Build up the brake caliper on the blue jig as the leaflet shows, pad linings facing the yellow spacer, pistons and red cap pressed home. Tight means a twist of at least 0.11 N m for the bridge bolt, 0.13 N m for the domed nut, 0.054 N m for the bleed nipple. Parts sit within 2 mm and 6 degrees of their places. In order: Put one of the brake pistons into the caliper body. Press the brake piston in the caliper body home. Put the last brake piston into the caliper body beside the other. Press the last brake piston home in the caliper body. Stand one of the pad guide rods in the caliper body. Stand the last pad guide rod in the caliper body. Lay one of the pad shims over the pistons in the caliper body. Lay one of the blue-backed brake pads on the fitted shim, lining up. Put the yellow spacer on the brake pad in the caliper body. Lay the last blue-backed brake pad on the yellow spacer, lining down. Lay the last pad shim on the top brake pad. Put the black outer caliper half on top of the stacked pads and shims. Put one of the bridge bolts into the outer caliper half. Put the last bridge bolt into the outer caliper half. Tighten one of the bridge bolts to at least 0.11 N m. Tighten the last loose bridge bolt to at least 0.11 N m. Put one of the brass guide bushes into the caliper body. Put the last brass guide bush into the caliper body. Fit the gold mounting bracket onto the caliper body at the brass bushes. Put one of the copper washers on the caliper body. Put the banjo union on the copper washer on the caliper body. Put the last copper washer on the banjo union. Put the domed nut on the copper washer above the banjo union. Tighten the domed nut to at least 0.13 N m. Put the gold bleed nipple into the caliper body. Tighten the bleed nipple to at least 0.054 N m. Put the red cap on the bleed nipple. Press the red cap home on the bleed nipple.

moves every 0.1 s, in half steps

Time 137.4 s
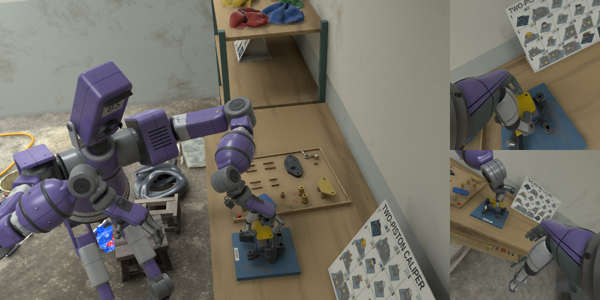C534 R424732500500600500599500486096t515488623i521606624m504606625r487607622e335716486 L509773538499598482400498492028t515482607i516423608m506455563r490457556e496712618

L500500500496496502500
hold
hold
L500504500498500500500
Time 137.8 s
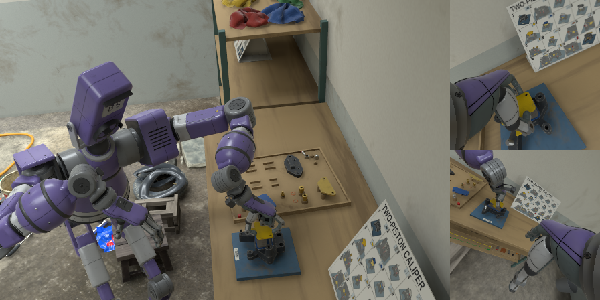C534 R424732500500600500599500486096t515488623i521606624m504606625r487607622e335716486 L509773537499598481400497491028t515482607i516423608m506455563r490457556e496712618

L500506500
L500508502
L500508500
L500506500
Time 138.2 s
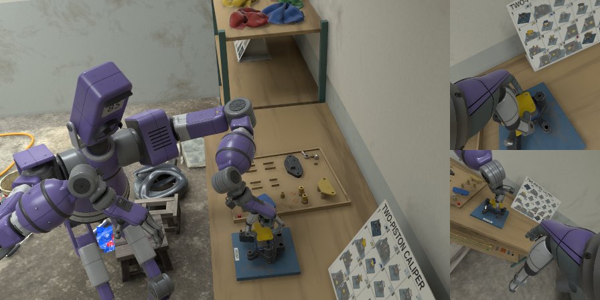C534 R424732500500600500599500486096t515488623i521606624m504606625r487607622e335716486 L509775538498598480400497491028t515482607i516423608m506455563r490457556e496713619

hold
hold
L500510500
L500522500
L500528500
